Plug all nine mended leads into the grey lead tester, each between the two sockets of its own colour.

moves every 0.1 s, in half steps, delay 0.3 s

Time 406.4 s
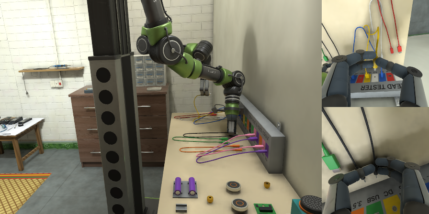C516 R571610504506598518529481594000t500492625i512508630m488510631e502515478 L552578555501600497531503595000t500509625i512493629m488491630e482513597

Ri500485490
R497502499
R497494499t500515490i500484490m500482489
R497488499500498500500
R497480499498498501500
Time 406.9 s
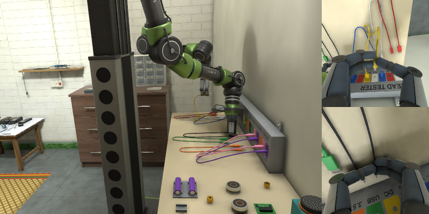C516 R571610504506598519529480594000t500492624i512508629m488510630e502516477 L552578555501600497531503595000t500509625i512493629m488491630e482513597

R497470499495500503500t500517488i500484490
R498462501492500502500
R497466499492500502500
R498474501
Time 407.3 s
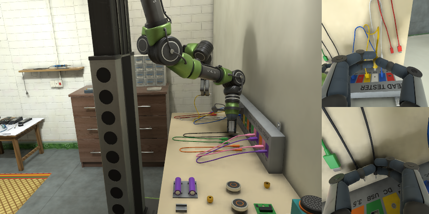C516 R571609504506598519528480594000t500492625i512507629m488509630e501516477 L553578555501600497531503595000t500509625i512493629m488491630e482513597

R497484499
hold
hold
R500498500
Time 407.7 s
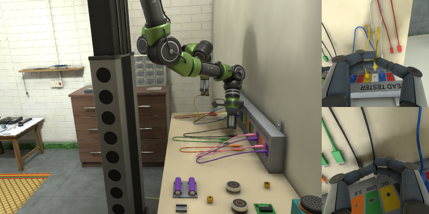C516 R571604504505599515529484594000t500492626i512507630m488509630e500516477 L553578555501600497531503595000t500509625i512493629m488491630e482513597

hold
hold
hold
hold
R494490497502500499500 L500500496
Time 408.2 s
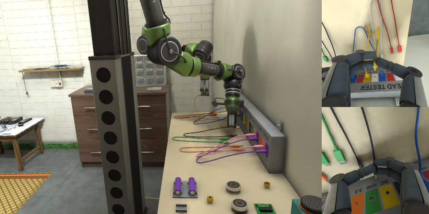C516 R571603504505599515529484595000t500492626i512507630m488509630e500516477 L553578555501600497531503595000t500509625i512493629m488491630e482513597

R488480495504500498500 L503500489497500499500
R480464492505500497500 L509500482496500500500
R473450487509500495500 L513502473492500502500
R465428480511500492500 L518504461490500503500
R456412471515500490500 L525506448488500504500
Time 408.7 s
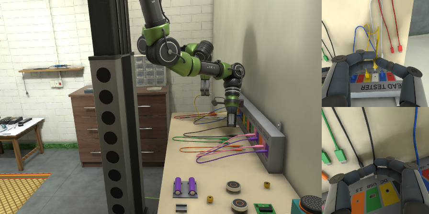C516 R570601503505599516528483594000t500492626i512507630m488509630e498517476 L553578554501600496531503595000t500509625i512493629m488491630e483513596

R435408455517504489500 L536508427486500503500
R418418439517510489500 L546510403485498506500
R410444428515516490500 L550512381486496507500
R411468425511520492500 L551514365490492507500
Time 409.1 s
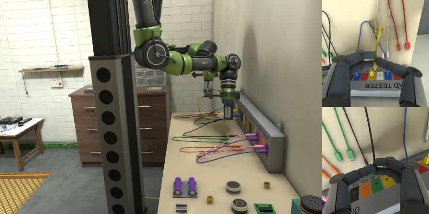C516 R566591500509597522528476593000t500492626i512507630m488509630e489518472 L557579548499600491531509595000t500509625i512493629m488491630e486515593

R422484430508522494500 L545526359497488508500
R437492441504522495500 L536538363502484508500
R453496455501520497500 L524550379508482507500
R467498468497518499500 L514556398510482506500
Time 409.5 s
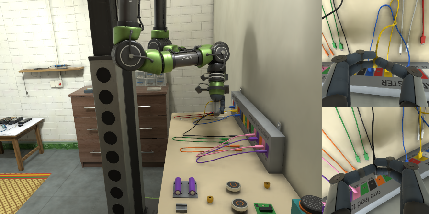C516 R551582488517594529535467588000t500492626i512507630m488509630e465517464 L565582527496599485527516595000t500509625i512493629m488491630e502518580

R480500479496514502500 L508552421512484505500
R489500488496512502500 L505544441511486503500
R494500494497508504500 L504532460510488502500
R496500497497506504500 L502522474507492501500
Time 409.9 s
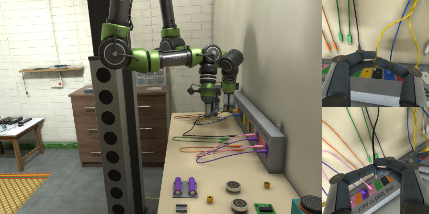C516 R546581482521594527543467584000t500492626i512507630m488509630e458515463 L569590510493599489518512598000t500509625i512493629m488491630e515517564

R497500499498504501500 L506514486
L510510493
L510508497
L509506500
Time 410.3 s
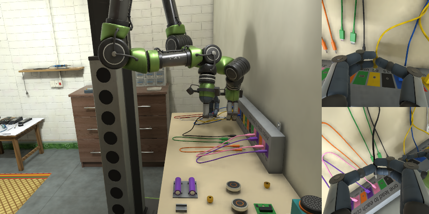C516 R545582481520595525547468582000t500492626i512507630m488509630e458515463 L570595504493600493513508599000t500509625i512493629m488491630e520515557

hold
hold
L501500502
hold
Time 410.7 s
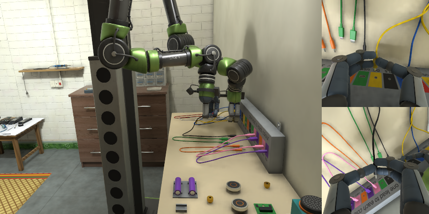C516 R545582480521595525547468582000t500492626i512507630m488509630e458515463 L571596504493600494512507599000t500509625i512493629m488491630e522514555

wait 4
R499498503 L499500503
hold
hold
R499500503 L506498503
L515498503501498502500
L522498504
L526498502
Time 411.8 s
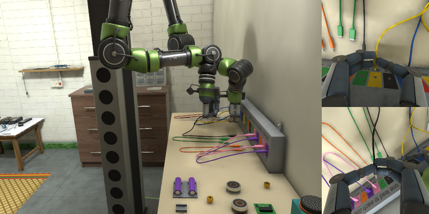C516 R545582481521595525547468582000t500492626i512507630m488509630e458515463 L572596504493600494512507599000t500509625i512493629m488491630e522514555

L523498501
L519498501
L515498499
L512498501
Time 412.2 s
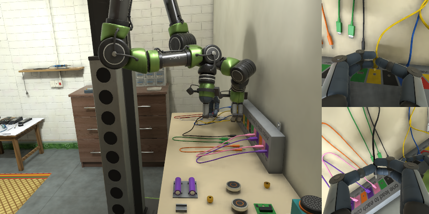C516 R545582481521595525547468582000t500492626i512507630m488509630e458515463 L575596504492599494512507599000t500509625i512493629m488491630e524513553

hold
hold
hold
hold
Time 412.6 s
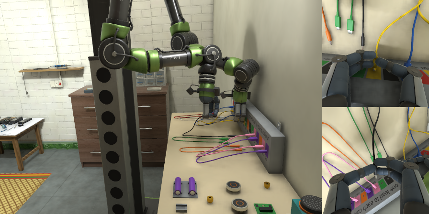C516 R545582481521595525547468582000t500492626i512507630m488509630e458515463 L577596504491599494511507599000t500509625i512493629m488491630e526512552

L500498500
L497498499
hold
L500498500
L504498498
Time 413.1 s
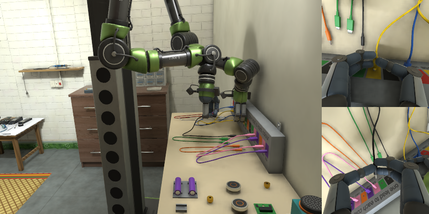C516 R545582481521595525547468582000t500492626i512507630m488509630e458515463 L577596504492599494512507599000t500509625i512493630m488491630e526512552

L508496498
L514496497
L521496498499502498500
L526496498499504498500
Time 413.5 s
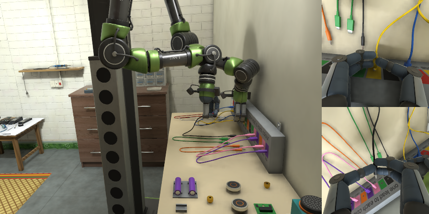C516 R545582481521595525547468582000t500492626i512507630m488509630e458515463 L578596504492599494511507599000t500509625i512493630m488491630e527512552

L529496496499506498500
L533496494
L535496493
L533496494
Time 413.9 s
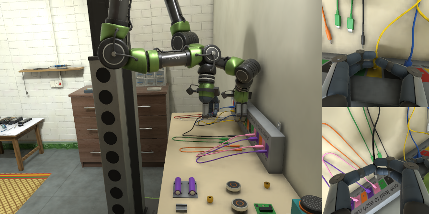C516 R545582481521595525547468582000t500492626i512507630m488509630e458515463 L578596504491599494512507599000t500509625i512493630m488491631e527512551

hold
L529496496
L528496497
L523496497
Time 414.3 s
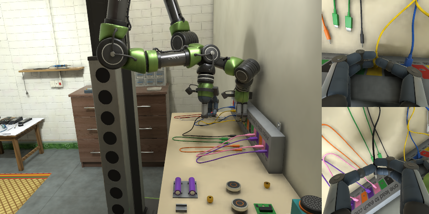C516 R544581481521595524547468582000t500492626i512507630m488509630e458515463 L580596504494600495516506598000t500509625i512493630m488491631e527512551

L520496496
hold
L520496496
hold
hold
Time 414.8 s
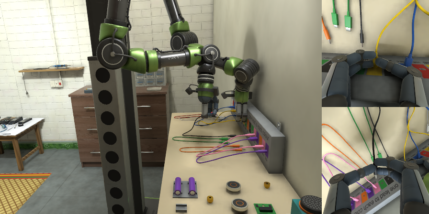C516 R544581481521595525547468582000t500492626i512507630m488509630e458515463 L580596504494600495516506598000t500509625i512493630m488491631e527512551

Lt500485490i500513491m500516490
Lt500493496i500505495m500508494
Lt500503503i500496500m500498499
Lt500507505i500492501m500495500
Lt500509505i500492501m500495500
Lt500508504i500493501m500496499
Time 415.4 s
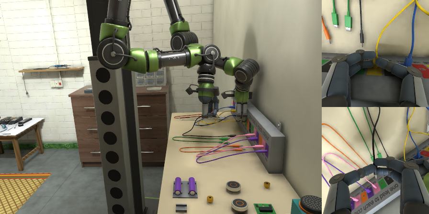C516 R544582481521595525547468582000t500492626i512507630m488509630e458515463 L580596504494600495516506598000t500509625i512493630m488490631e527512551

R503500501 L518496495t500503501m500497500
Lt500499500i500499500m500497500
L511494494i500501500
L500494496
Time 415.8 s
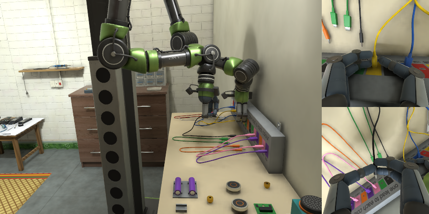C516 R544582481521595525547468582000t500492626i512507630m488509630e458515463 L580596504495600494517506598015t500517630i512484630m488486630e527512552

L494490497
L492484497
L491476500
L488468502
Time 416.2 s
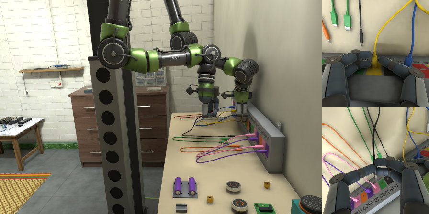C516 R545582481521595525547468582000t500492626i512507630m488509630e458515463 L580596504495600494517507598014t500516630i512484630m488484630e526512552

R496500500500502500500 L483466502499498503500
R490500494500504500500 L478466501495500498500m500501500
R480502483499512498500 L469478489490500494500m500502500
R467506468496520497500 L458498472485498490500
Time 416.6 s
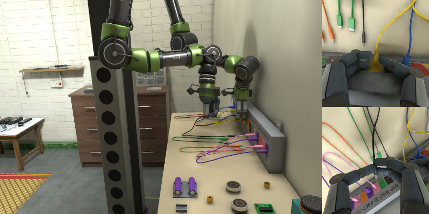C516 R545582481521595525548468582000t500492626i512507630m488509630e458515463 L578592504493600494515507599015t500516630i512485630m488483631e525513553

R459512456495530498500 L458514459490488489500
R460518451492534502500 L468528456500474491500
R469522453492534506500 L484528461511464494500
R483520464493530508500 L495524473517460498500
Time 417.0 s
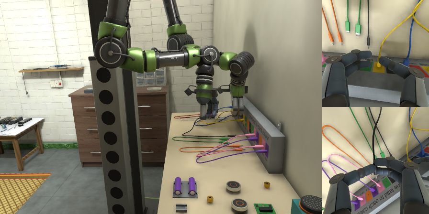C516 R542582478523595522553469579000t500492626i512507630m488509630e455514463 L574590501496599489515511598014t500516630i512485630m488485630e522514556

R491518475495522507500 L501516486516466501500
R497512486496514505500 L504510495513474502500
R496508493497508504500 L503504501508484503500
L501502502
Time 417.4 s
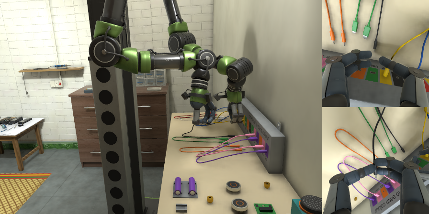C516 R538586470524596515567473570000t500492626i512507630m488509630e452513465 L571594495501600493497507600014t500516630i512485630m488485630e523513550

R498500501
hold
L498500501
hold
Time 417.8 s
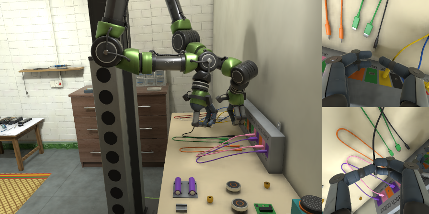C516 R537587469522597512570475567000t500492626i512507630m488509630e453513466 L572595495500600498488502599014t500516630i512485630m488485630e527510545

hold
hold
L492506502493500499500t500503500i500497500m500497500
L488512502487498498500
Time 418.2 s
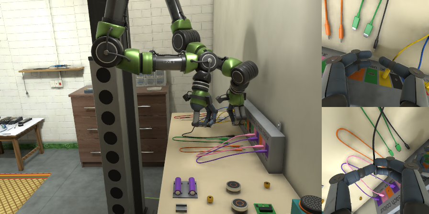C516 R538587469522597512570475566000t500492626i512507630m488509630e453513466 L572596495500600498488502599014t500516630i512485630m488485630e527510545

L481522503478498498500
L477530503473498496500
L474544502471500497500
L476552501474500498500
L483556502481500499500
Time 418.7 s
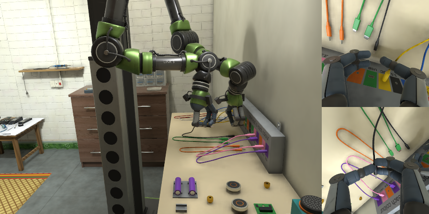C516 R538587469522597512570475567000t500492626i512507630m488509630e453513466 L570598495501600491487509599019t500518630i512482630m488482631e524512550

L490552503
L496542502t500501499
L498532501
hold
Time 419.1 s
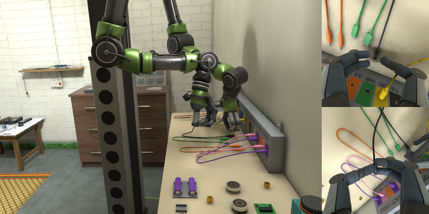C516 R538587469522597512570475567000t500492626i512507630m488509630e453513466 L567606495502598479487521597019t500519630i512482631m488482631e522514553

L498514501t500502502
Lt500503503
Lt500504505
Lt500505505
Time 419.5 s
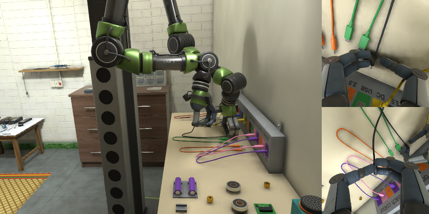C516 R538587469522597512570475567000t500492626i512507630m488509630e453513466 L567610495503598478487522597018t500517626i512482631m488482631e522513553

Lt500506506
L497508499t500503505i500502500m500501500
L497498499t500500502i500504499m500504499
L497488499t500493497i500509496m500509496
L499486498t500486492i500513493m500514493
Lt500503503i500498501m500498501
L498492501t500509506
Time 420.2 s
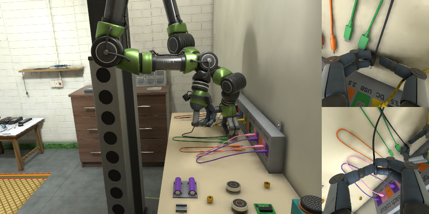C516 R537587469522597512570475567000t500492626i512507630m488509630e453514466 L567610495503598478487522597016t500516627i512483630m488483630e522513553

R496498502 L498500501t500513508
L499512503t500509505
L499522503t500502501
L499522503t500499500
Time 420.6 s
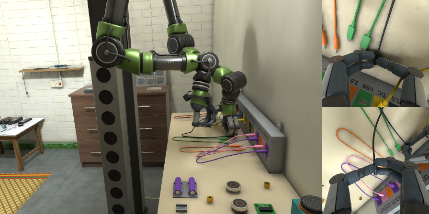C516 R538587469522597512570475567000t500492626i512507630m488509630e453513466 L567608494503597478487522597013t500516629i512486629m488486630e522514553

hold
hold
L499512498
Lt500504504
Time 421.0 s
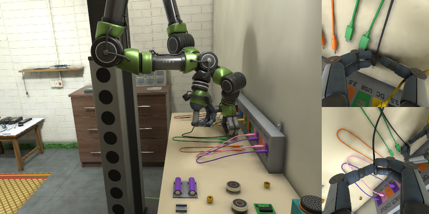C516 R537587469522597512570475567000t500492626i512507630m488509630e453513466 L567609495503598478487522597016t500517628i512484630m488484630e522513553

Lt500505505
Lt500501504i500504500m500504500
L499512498t500499503m500505500
L499512498497500499500t500499503i500505500
L499512498495500498500t500499503i500505500m500505500
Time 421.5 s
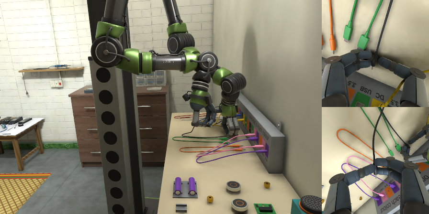C516 R537587469522597512570475567000t500492626i512507630m488509630e453513466 L567610495503598478487522597013t500515626i512484630m488484630e522513552

L498512501493500499500t500504503i500505500m500499500
L498514501491500500500t500505504i500505500m500499500
L498514501491500500500t500501502i500502498m500503498
L497514504493500499500i500502499
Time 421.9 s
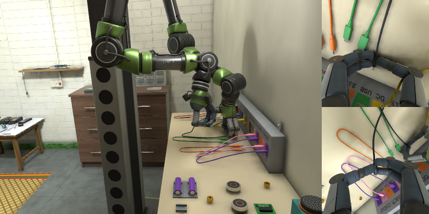C516 R537587469522597512570475567000t500492626i512507630m488509630e453513466 L567610495503597477487523596005t500510626i512489630m488488631e522513553

Lm500504499
Li500502499m500504499
L498512501
Lt500500502i500503498m500505498
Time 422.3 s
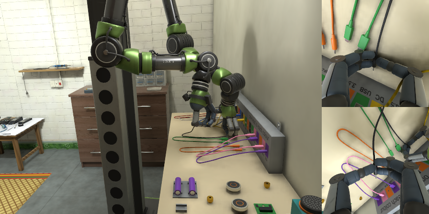C516 R537587469522597512570475567000t500492626i512507630m488509630e453513466 L567611495503596473487527595003t500509624i512490630m488488630e521514555

hold
hold
hold
L501512502503502501500t500502504i500502500m500503499
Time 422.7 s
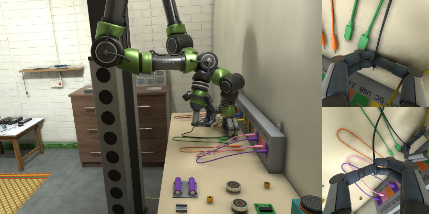C516 R537587469522597512570475567000t500492626i512507630m488509630e453513466 L567611494504596472487528595002t500509624i512490630m488488630e521514555

L505512502505504502500
L510510502508506503500
L514510501510508502500
L518510500510508502500
L514510501507506501500
hold
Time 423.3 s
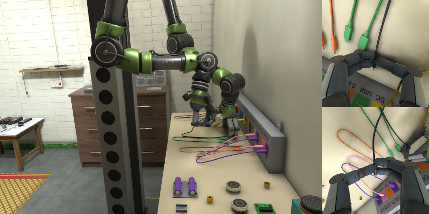C516 R537587469522597512570475567000t500492626i512507630m488509630e453513466 L567611494503597474489526596002t500509624i512490630m488488630e522514554

hold
hold
hold
L501508502512500501500
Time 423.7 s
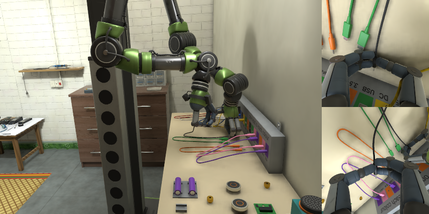C516 R537587469522597512570475567000t500492626i512507630m488509630e453513466 L569611494502598478492522597002t500509625i512490630m488488630e524512550

L503506501523500501500t500503503i500501500m500502500
L502504499531500504500t500506504i500497500m500499500
L502502499533500503500t500508504i500494501m500496501
L500500500526500502500i500494501
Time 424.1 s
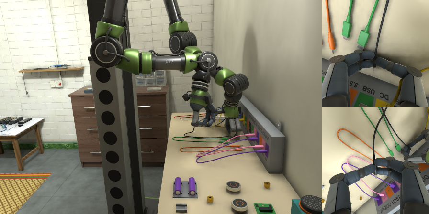C516 R537587469522597512570475567000t500492626i512507630m488509630e453513466 L569611494502598483492517598003t500509625i512490630m488488630e526511548

Lt500508505i500494501m500495501
Lt500508505
L498502505t500508505i500496501m500496501
Lt500508505m500497501
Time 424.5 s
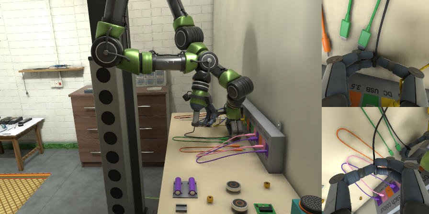C516 R538587469522597512570475567000t500492626i512507630m488509630e453513466 L570610494500600496492504600009t500513626i512486630m488487630e530507539

Lt500508505i500500501m500500501
Lt500501503i500504500m500504500
L495506507498502501500t500498502i500505500m500505500
L493506508496502500500t500497502i500506500m500506500
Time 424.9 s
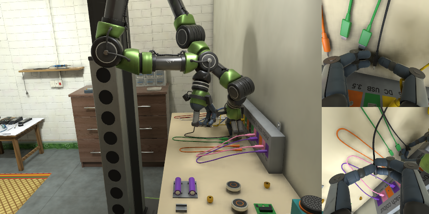C516 R537587469522597512570475567000t500492626i512507630m488509630e453513466 L570610494500600498492502600015t500515628i512482631m488482631e532505537

L494508506487500500500t500497502i500505500m500505500
L493510504478500498500t500497502i500505500m500505500
L495512503472500499500t500502501i500506499m500501499
L496512505470500498500t500494497i500507496m500507496
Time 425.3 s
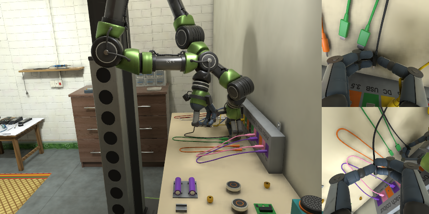C516 R538587469522597512570475567000t500492626i512507630m488509630e453513466 L570610494500600496492504600006t500511628i512488631m488488631e530507539

L496512505477500499500t500486490i500513491m500514491
Lt500480485i500518488m500519488
Lt500483487i500517489m500518489
Lt500486491i500515491m500516491
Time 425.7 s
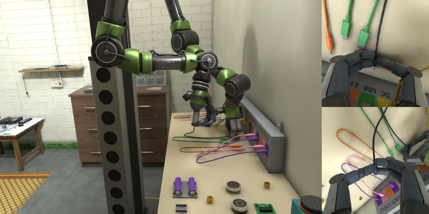C516 R537587469522597512570475567000t500492626i512507630m488509630e453513466 L569610494501599483492517598002t500509626i512490630m488489630e527511546

hold
hold
L496500505
L496492505t500485490i500516490m500517490
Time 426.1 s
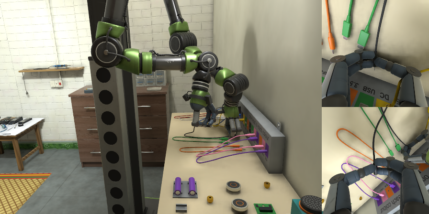C516 R537587469522597512570475567000t500492626i512507630m488509630e453513466 L569611494502598479492521597000t500507624i512491630m488490630e524512550

L496484502503500501500
L498478501504500500500
L498468501507500501500t500484488m500517489
L498464501509500500500
L498466501507500501500
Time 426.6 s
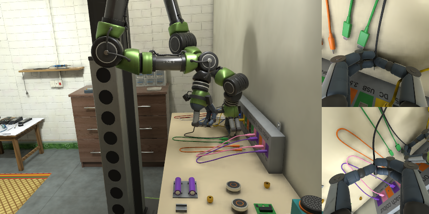C516 R538587469522597512570475567000t500492626i512507630m488509630e453514466 L569610494502598480492520598000t500507625i512491630m488490630e524513551

L500474500
hold
hold
hold
